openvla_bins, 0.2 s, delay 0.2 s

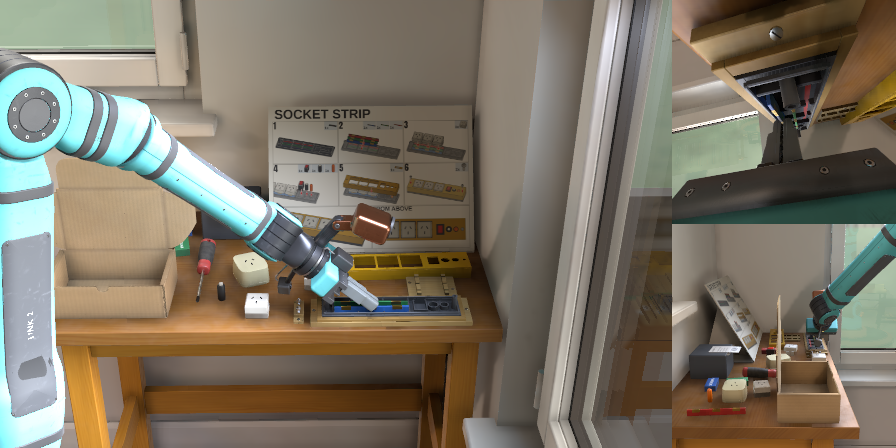R 61 140 1616, 76 57 31, -2 -47 88, 2. Base. Camera 918, 0 -88 -47

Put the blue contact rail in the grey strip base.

128 127 128 128 128 129 38 128 128 128
